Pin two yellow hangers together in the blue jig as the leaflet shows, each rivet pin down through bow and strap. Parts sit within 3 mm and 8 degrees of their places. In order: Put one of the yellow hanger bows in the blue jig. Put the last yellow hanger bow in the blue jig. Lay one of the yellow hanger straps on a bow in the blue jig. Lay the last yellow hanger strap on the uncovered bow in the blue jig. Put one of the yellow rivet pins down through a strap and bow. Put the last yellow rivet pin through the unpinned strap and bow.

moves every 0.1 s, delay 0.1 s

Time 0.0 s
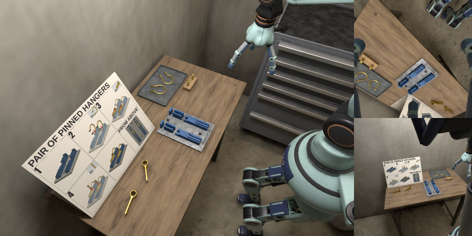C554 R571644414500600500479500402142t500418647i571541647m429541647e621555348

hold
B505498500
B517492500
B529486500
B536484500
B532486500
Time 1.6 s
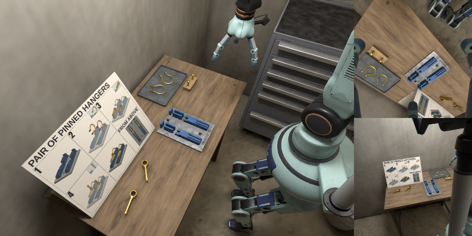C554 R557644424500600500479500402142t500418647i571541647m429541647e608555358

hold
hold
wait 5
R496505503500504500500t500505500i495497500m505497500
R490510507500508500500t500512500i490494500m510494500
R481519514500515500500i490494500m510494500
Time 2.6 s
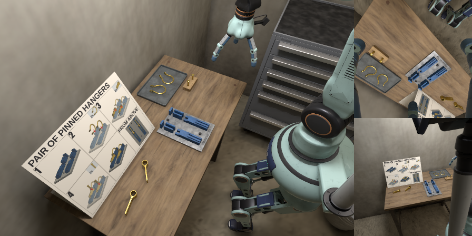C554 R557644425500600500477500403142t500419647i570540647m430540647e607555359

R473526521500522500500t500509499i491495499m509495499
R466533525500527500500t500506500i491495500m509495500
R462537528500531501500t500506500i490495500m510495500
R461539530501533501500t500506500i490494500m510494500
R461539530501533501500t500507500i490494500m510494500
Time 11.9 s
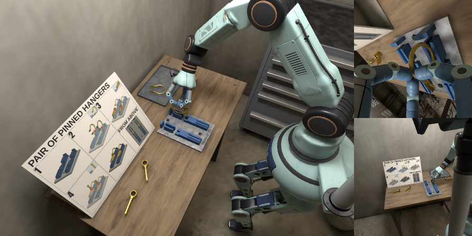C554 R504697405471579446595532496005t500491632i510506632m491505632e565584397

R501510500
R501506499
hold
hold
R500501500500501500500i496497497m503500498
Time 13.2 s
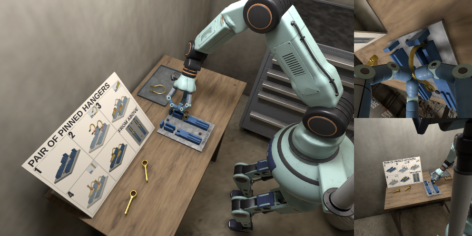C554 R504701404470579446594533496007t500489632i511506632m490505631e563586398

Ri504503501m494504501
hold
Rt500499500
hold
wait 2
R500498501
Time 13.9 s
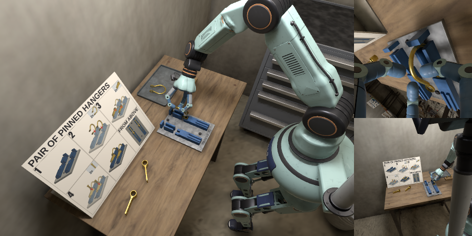C554 R504701404470579446594533496023t500481632i517510633m483509632e563586398

R501494502
R502488504
R503483506
R501480509502499500500
R498481513505497499500
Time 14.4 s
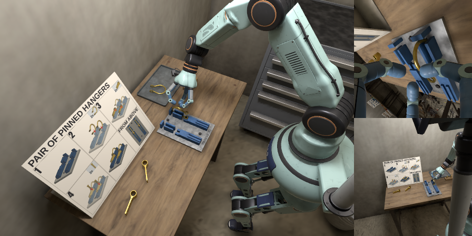C554 R505696406470579447594533496023t500481632i517510633m483509632e566584397

R490488519509495498500
R483498525514493497500
R476511531519490495500
R471520536523488494500
R469524536524487493500
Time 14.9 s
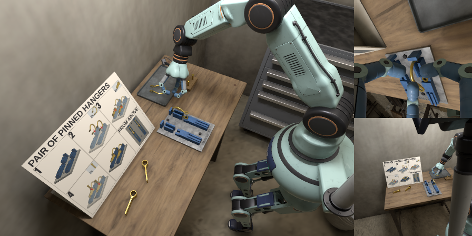C554 R497695420482592465595525516023t500481632i517510633m483510632e564585397

R470523534522488493500
R474520529519489493500
R479517523516491494500
R485512516511494496500
R491507509507496498500
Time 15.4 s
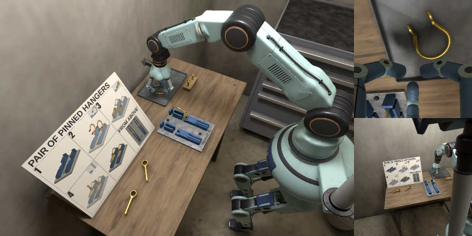C554 R484706437498600495591503540023t500481632i517510633m483510632e550601398

R497503505504498499500
hold
hold
hold
R500504499
R499508500500499500500
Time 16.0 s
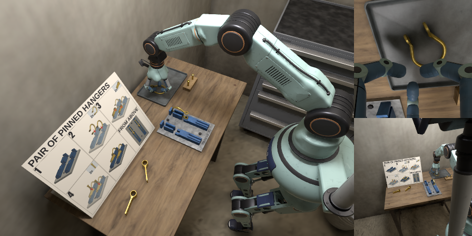C554 R483707439500600500590500543023t500481632i517510633m483510632e548604398

R499514501500498500500
R500517501500498500500
R500518501
R500515500500499500500
R500510500
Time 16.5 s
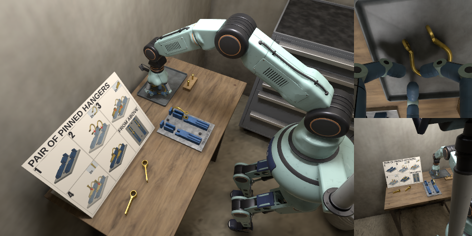C554 R483714439500600500589500545023t500481632i517510633m483510632e546609399

R500505500
hold
hold
Rt500505500i496497500m504498500
hold
Rt500505500i496497500m504498500
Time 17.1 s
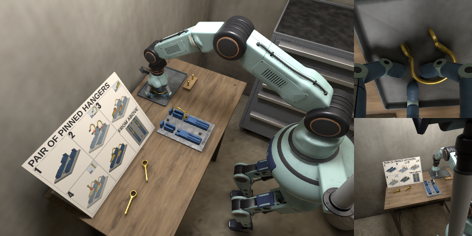C554 R483717440500600500589500545021t500482632i516509633m484509632e546610399

Rt500504500i496498500m504498500
Rt500504500i496498500m504498500
Rt500504500i496498500m504498500
Rt500504500i498499500m504498500
Rt500500499m501500499
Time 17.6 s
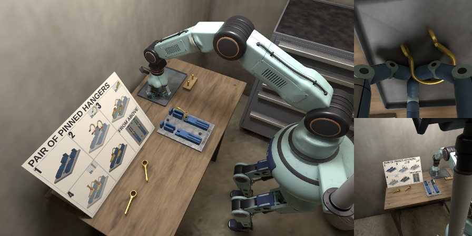C554 R483717440500600500589500545008t500489633i511506633m489506633e546610399

R500499500501500500500t500501498i497498497m502499498
R500496500503500500500
R500492500506500500500t500501499
R500489501510500499500i498499499
R500487502513500499500
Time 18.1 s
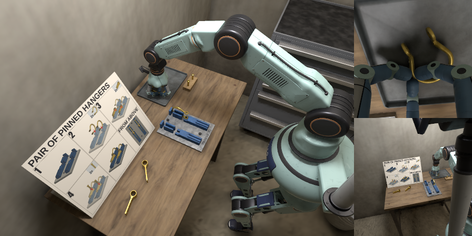C554 R483715440500600505589498545006t500489632i510505632m490505632e546608398

R500488503514500499500
R500491502512499499500m502501499
R500494501509500500500
R499496501505500500500
hold
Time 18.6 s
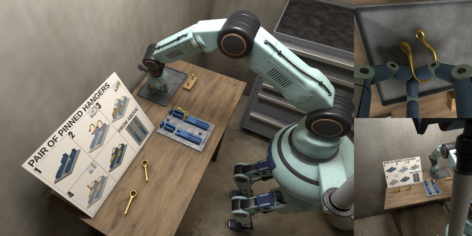C554 R483710442501597526589487544006t500489632i510506633m490505632e547602391

hold
hold
Rt500503499i495497497m504498498
Rt500503498i494497496m504498497
R500497500m505498497
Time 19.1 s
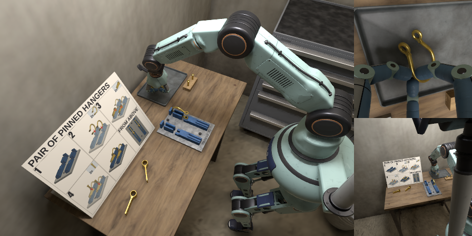C554 R482709442502596527589486544006t500489632i510506633m491505632e546602391

R501493499500499500500t500503498i494497496
R501487497501495498500
R501480495502489495500
R503474490502479491500i495496497
R504471485502471488500
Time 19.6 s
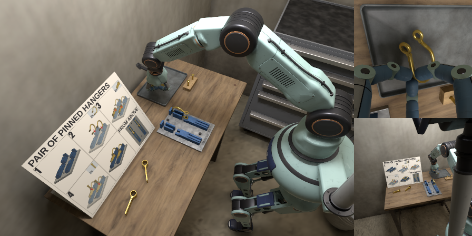C554 R483704441502596529584483551004t500490631i510506632m491504631e548598389

R504470482502465485500
R505471481502461482500
R506476477502459480500
R506482473502460479500
R507490469501460478500
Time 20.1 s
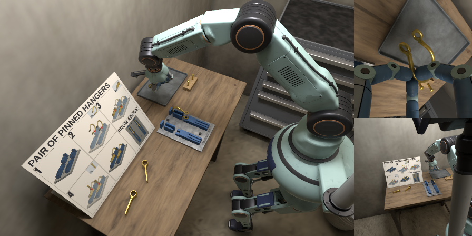C554 R486689431508593536528463589004t500490632i510506632m491504631e552589381

R508495466500460478500
R509499464499461477500
R509499463498462476500m504501498
R509501463498462475500
R509503464497463475500
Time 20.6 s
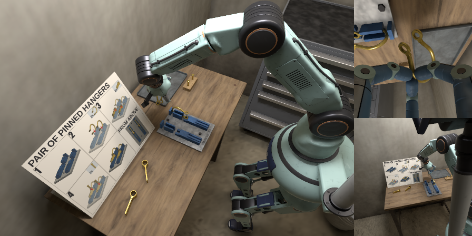C554 R490685413516588545445470578004t500490632i510506632m491504631e553585370

R509507465496464474500
R508510466496465474500
R507512470496468476500
R506513475496473478500
R505510483497481485500
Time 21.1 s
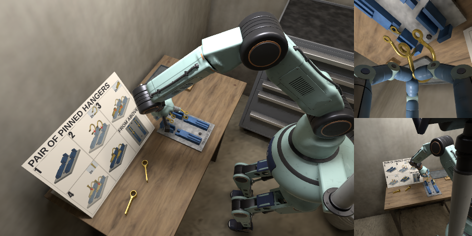C554 R495689394523582553404511525004t500490632i510506632m491504631e550586361

R503507490498489490500
R501503495499495495500
hold
hold
hold
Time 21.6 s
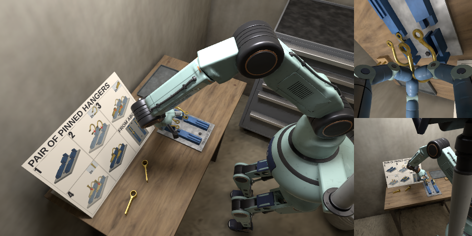C554 R496692389526579555404528505004t500490632i510506632m491504631e548589358

R500503500502500500500
R499507500505499499500
R499511500505499499500
R500515499503500499500
R501515500
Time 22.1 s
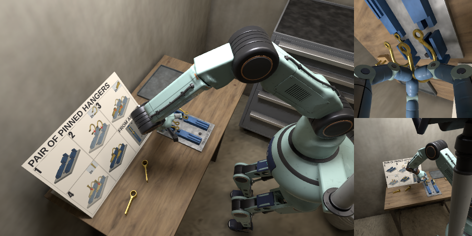C554 R496696389526576560404529506004t500490632i510506632m491504631e546591356

R501513500
R501509500
R500505500m505502498
R500502500
hold
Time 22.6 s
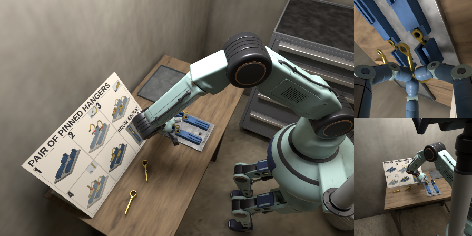C554 R496701389527575560405529506004t500491631i510506632m492504632e543595356

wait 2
Rt500501499i497498498m502501499
Rt500500501i499500500m501500500
Rt500498500i502501500m498501500
Rt500495500i504502500m496502500
Rt500491500i507504500m492505500
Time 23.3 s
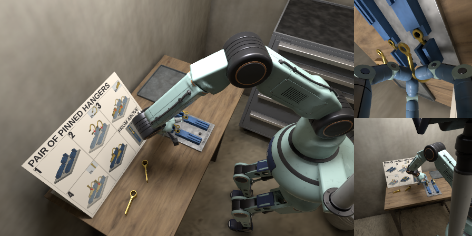C554 R496701389527575560405529506006t500489632i511506633m491504632e543595356

Rt500492501m493505501
Ri503502500
Rm498502501
hold
hold
R499497498
